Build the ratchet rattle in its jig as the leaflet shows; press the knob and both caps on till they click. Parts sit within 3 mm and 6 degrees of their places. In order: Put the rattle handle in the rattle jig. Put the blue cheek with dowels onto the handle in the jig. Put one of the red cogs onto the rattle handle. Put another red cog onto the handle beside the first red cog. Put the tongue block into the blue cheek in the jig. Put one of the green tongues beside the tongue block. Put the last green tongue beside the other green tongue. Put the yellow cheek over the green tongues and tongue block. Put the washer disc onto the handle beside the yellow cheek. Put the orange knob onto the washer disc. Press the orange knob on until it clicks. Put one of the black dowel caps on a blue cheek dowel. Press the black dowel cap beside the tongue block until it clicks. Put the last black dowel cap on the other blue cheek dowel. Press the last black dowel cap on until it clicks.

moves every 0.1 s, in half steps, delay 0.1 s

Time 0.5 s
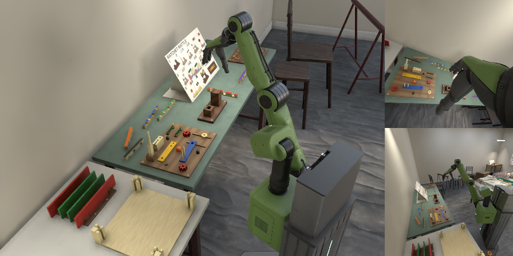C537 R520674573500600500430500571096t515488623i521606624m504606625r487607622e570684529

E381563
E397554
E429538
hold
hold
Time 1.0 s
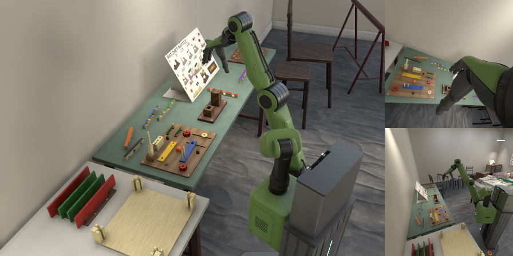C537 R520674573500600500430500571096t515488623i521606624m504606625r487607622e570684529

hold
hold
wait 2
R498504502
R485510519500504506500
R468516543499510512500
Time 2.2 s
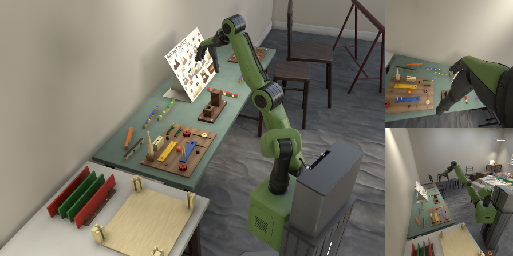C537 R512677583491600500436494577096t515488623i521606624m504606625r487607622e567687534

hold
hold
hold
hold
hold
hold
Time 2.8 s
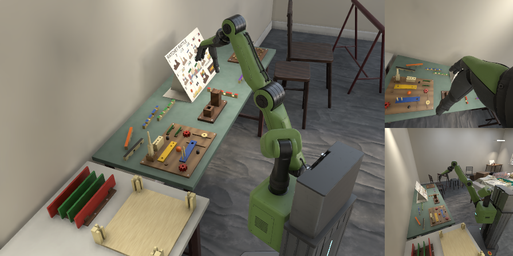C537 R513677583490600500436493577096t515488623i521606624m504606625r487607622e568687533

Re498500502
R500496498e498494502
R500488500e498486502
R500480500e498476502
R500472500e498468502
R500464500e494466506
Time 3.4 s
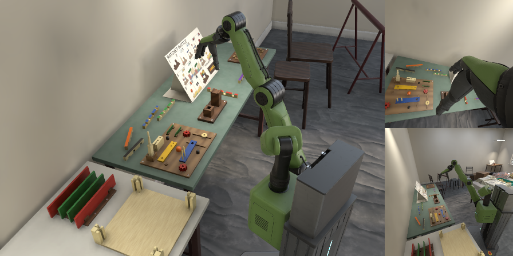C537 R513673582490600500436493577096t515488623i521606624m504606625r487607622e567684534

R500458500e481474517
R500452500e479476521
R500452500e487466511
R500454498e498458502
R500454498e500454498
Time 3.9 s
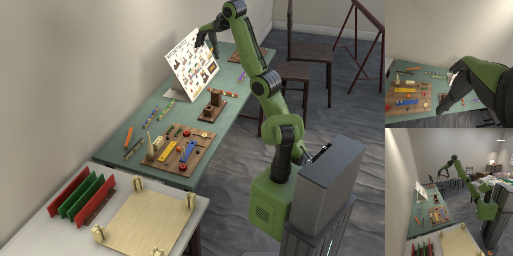C537 R513660583490599501437493577096t515488623i521606624m504606625r487607622e564676537

R498456500498500498500e500454498
R498456502e500454500
R500456500e500456500
R500454500e500454500
R500454500e502454498
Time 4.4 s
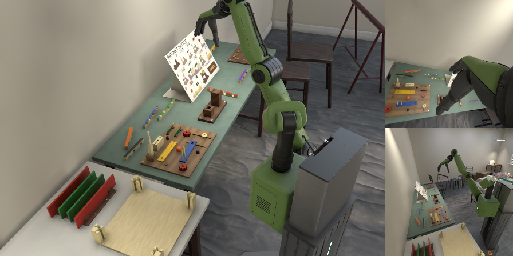C537 R513648582490599501437493577096t515488623i521606624m504606625r487607622e564663537

R498454500e502454498
R498454500e500454500
R498454500e500456500
R500454502e502454500
R500454502e502454500
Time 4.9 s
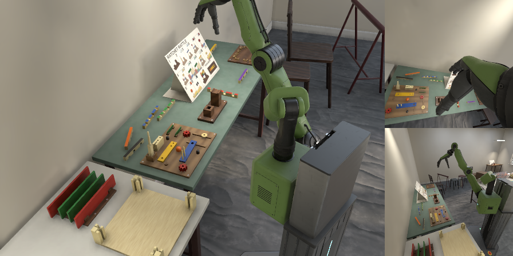C537 R512635582490599501437493577096t515488623i521606624m504606625r487607622e564651537

R500454500e502454500
R498456500e500454498
R498456500e500456498
R500454500e500456500
R500454500e500456500
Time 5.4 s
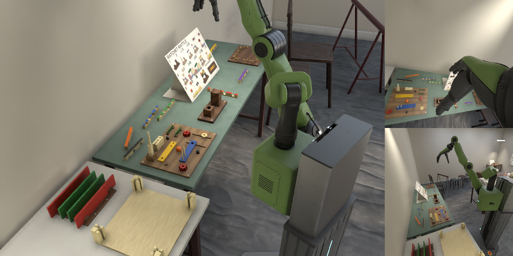C537 R513624582490599501437493577096t515488623i521606624m504606625r487607622e564638537

R500454500e502454498
R498456500e502454498
R498454500e500454498
R498456500e500456500
R500456502e500456500
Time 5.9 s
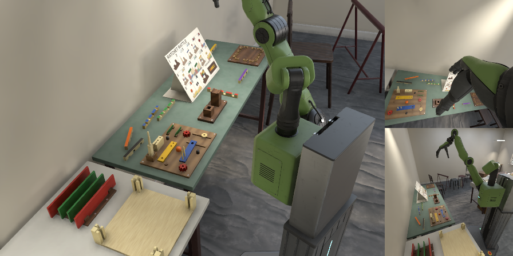C537 R513610582490599501437493577096t515488623i521606624m504606625r487607622e564626537

R500458502e502454498
R500462500e513446489
R500470498e525438473
R500478498e519456481
R502488498e506480494
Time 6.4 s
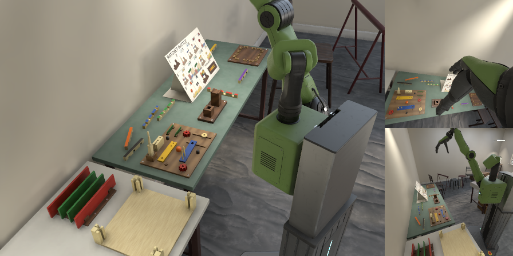C537 R512600582491600500436494577096t515488623i521606624m504606625r487607622e567611534

hold
hold
R500502500
hold
hold
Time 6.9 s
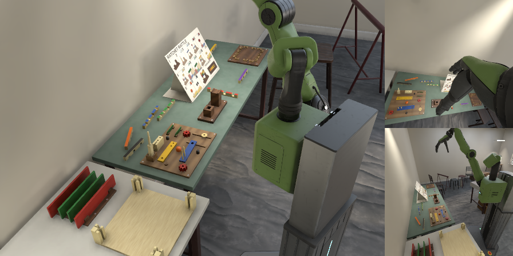C537 R513599583491600500436494577096t515488623i521606624m504606625r487607622e567609534

hold
R500504500
R496506506500502502500
R491510516498504504500
R487518525496506504500
R482524537496508506500
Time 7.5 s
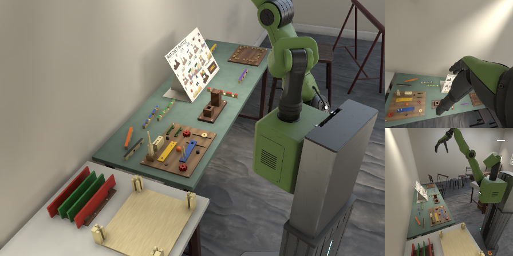C537 R511600585489599499438494578096t515488623i521606624m504606625r487607622e566610535

R478530547494512508500e476532541
R476536551494514510500e468542551
R473546559492516510500e466550555
R473554565491518512500e468556555
R475560567491520512500e467566557
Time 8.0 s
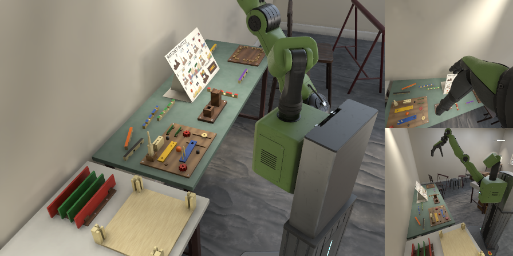C537 R504609598480598494449495586096t515488623i521606624m504606625r487607622e559619547

R477568569491520514500e467574559
R481576569491522514500
R483586569491524514500
R489592566491524512500
R493596560493524512500
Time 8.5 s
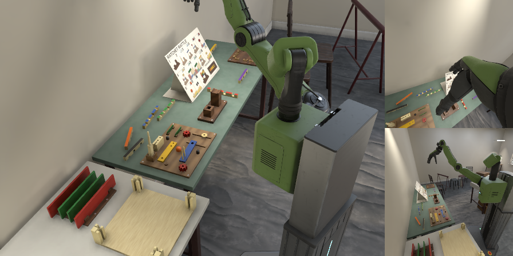C537 R499626615469595492466496594096t515488623i521606624m504606625r487607622e551640562

R500598554493526512500
R506598548493524512500
R510598540496524510500
R515596533498522510500
R517594525498520508500
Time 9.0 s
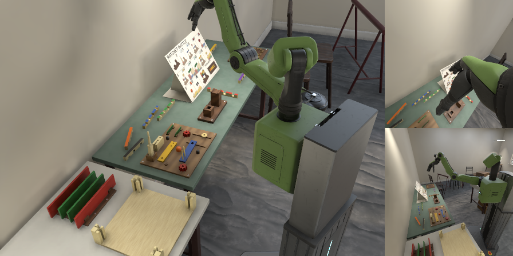C537 R498651629457590496488499599096t515488623i521606624m504606625r487607622e548669573

R519588519498520508500
R519580513498518506500
R520572507500514504500
R518562503500512504500
R516554501500510504500
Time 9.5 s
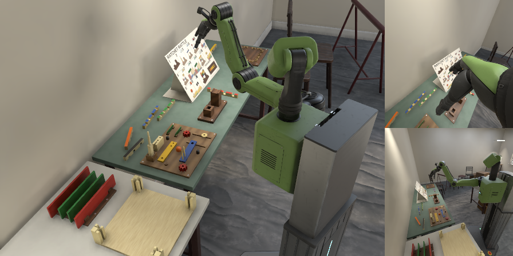C537 R503675634450587503507500600096t515488623i521606624m504606625r487607622e551693576

R514544499500510504500
R512534499
R508522498500504500500
R504512498
hold
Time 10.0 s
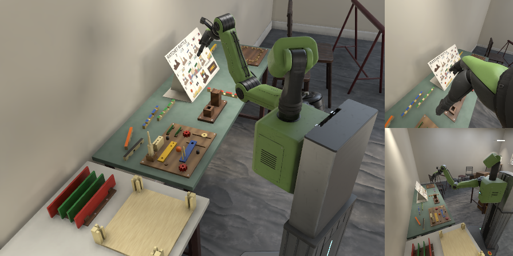C537 R506684634449585507513500599096t515488623i521606624m504606625r487607622e555705576

hold
R500502500
hold
hold
hold
R500502502
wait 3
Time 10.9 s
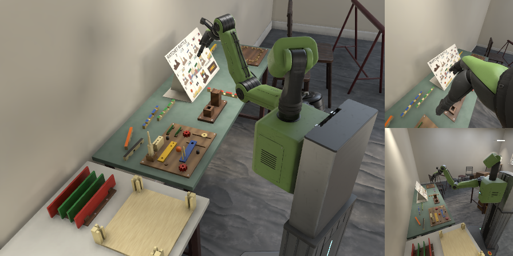C537 R506684635449586507513500599096t515488623i521606624m504606625r487607622e555705576

B500500502
B500500506
B500500512
B500500518
B500500524
R498502498 B500500529
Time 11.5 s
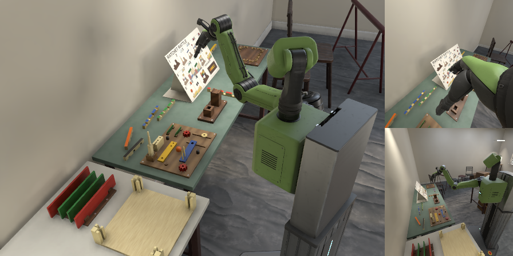C537 R501684632449586505510500599096t515488623i521606624m504606625r487607622e551705575

B500500535
R498502498 B500500540
B500500545
R498502500500500500500 B500500550
B500500555
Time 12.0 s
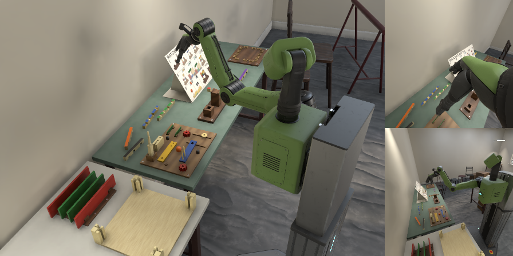C537 R479684620448586498496500600096t515488623i521606624m504606625r487607622e536705570

B500500559
B500500563
R501502498 B500500568
B500500571
R499502497 B500500574
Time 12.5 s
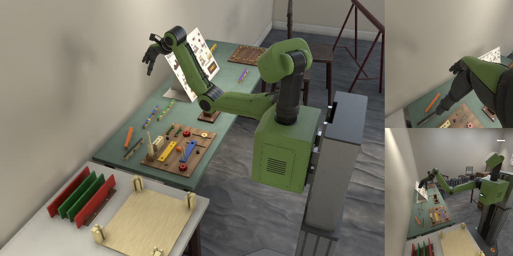C537 R446684593450586486474500597096t515488623i521606624m504606625r487607622e513705558

B500500577
B500500579
B500500582
B500500583
B500500585
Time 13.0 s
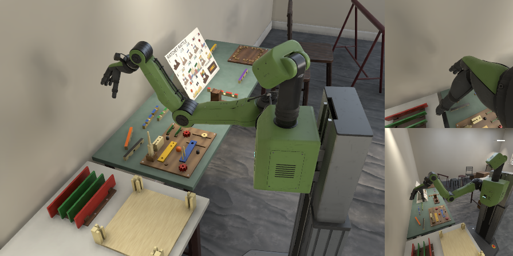C537 R413684549456586472447500585096t515488623i521606624m504606625r487607622e488705535

B500500586
B500500587
B500500588
B500500587
B500500587
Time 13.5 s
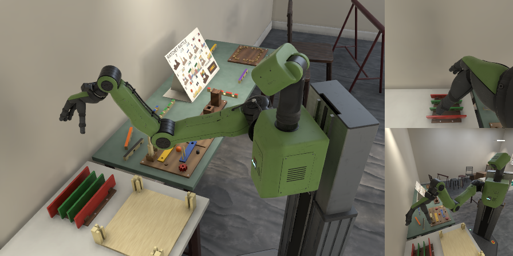C537 R395684499466586461425500566096t515488623i521606624m504606625r487607622e470705502

B500500585
B500500584
B500500582
B500500580
B500500577
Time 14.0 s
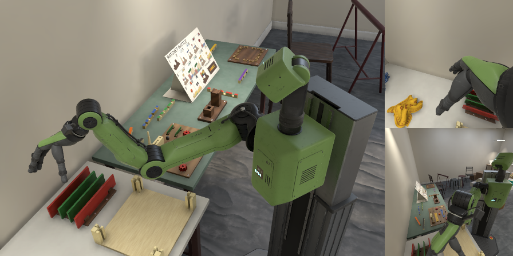C537 R394684433481586452407500537096t515488623i521606624m504606625r487607622e463705466

B500500574
B500500571
B500500568
B500500564
B500500559
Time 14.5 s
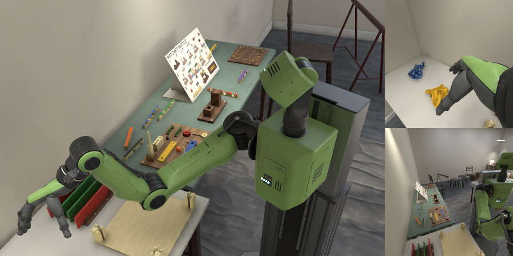C537 R409684384495586448400500510096t515488623i521606624m504606625r487607622e466705435

B500500555
R500500502 B500500550
B500500545
B500500540
B500500534
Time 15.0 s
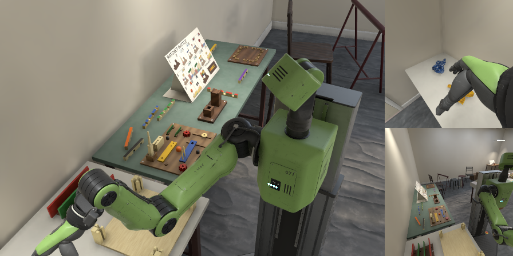C537 R428684352506586449401500490096t515488623i521606624m504606625r487607622e474705413

R500502500 B500500529
B500500524
R499502502 B500500518
B500500512
R499502502
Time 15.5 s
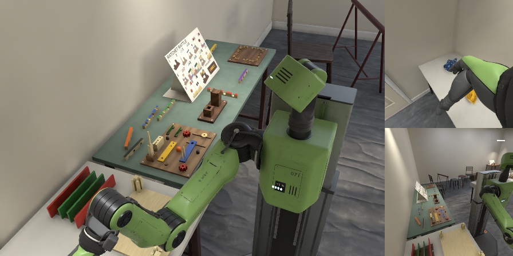C537 R440684337511586449402500480096t515488623i521606624m504606625r487607622e479705403

B498500501
B493500500
B486500500
B478500500
B471500499
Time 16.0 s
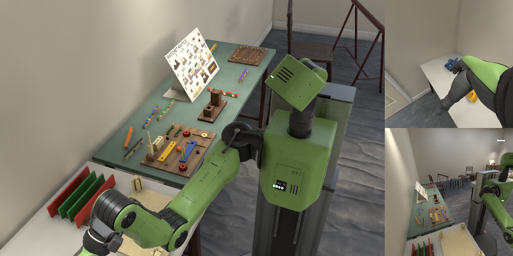C537 R442684338511586450402500479096t515488623i521606624m504606625r487607622e481705404

B464500499
B458500500
B452500500
R501500503 B446500500
B442500500
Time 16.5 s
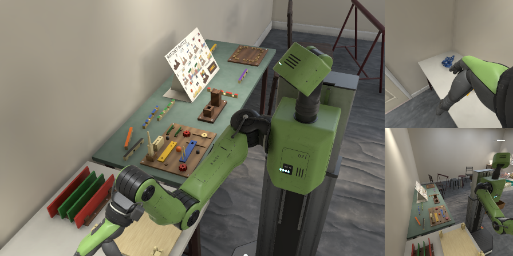C537 R449684354511586450402500479096t515488623i521606624m504606625r487607622e490705422

B438500500
B434500499
B431500499
B430500500
B428500500
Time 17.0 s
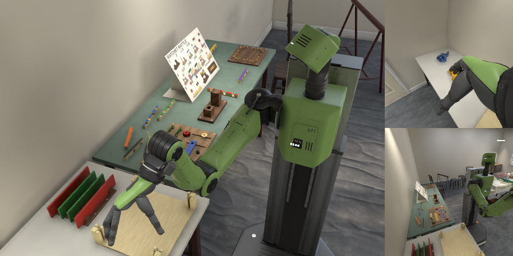C537 R465684388511586450402500479096t515488623i521606624m504606625r487607622e504705453

B427500500
B426500499
B428500499
B430500500
B432500500
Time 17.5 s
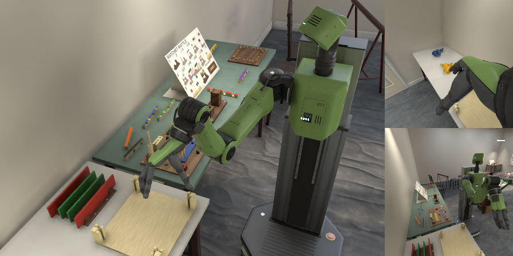C537 R482684424511586449402500479096t515488623i521606624m504606625r487607622e521705489

B435500500
B439500500
B443500500
B448500499
B453500499
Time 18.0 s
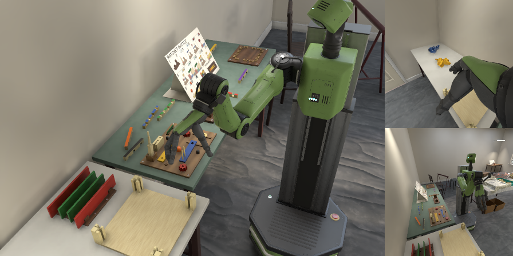C537 R497684454511586449402500479096t515488623i521606624m504606625r487607622e536705519

B460500500
B466500500
B473500500
B480500500
B488500500
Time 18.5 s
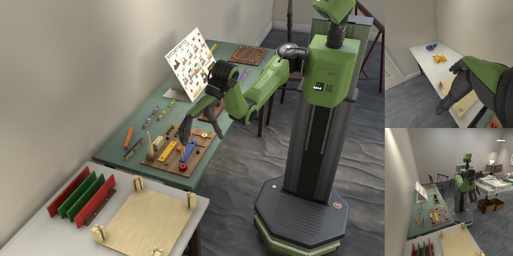C537 R506684473511586449402500479096t515488623i521606624m504606625r487607622e545705538

B495500499
B499500493
B500500481
R499502502 B500500465
R498500506 B500500451
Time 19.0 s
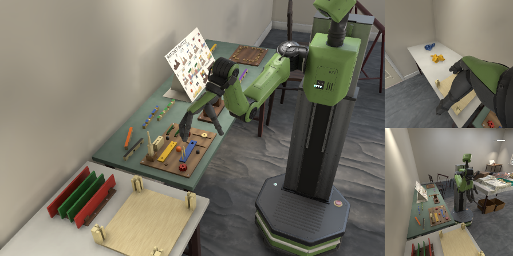C537 R504684479510586449402500482096t515488623i521606624m504606625r487607622e545705544

R498500506500502500500 B500500440
B500500433
R500502500 B500500428
B500500426
B500500428
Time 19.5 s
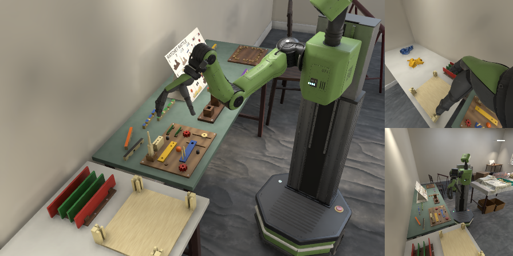C537 R480684514498586448400500504096t515488623i521606624m504606625r487607622e534705567

B500500434
R502502500500500500500 B500500443
R502502498 B500500454
B500500467
R500502498 B500500482
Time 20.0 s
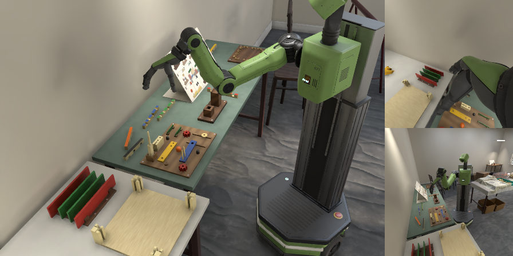C537 R465684554486585450404501527096t515488623i521606624m504606625r487607622e530705594

R500502498
R501502496
hold
hold
hold
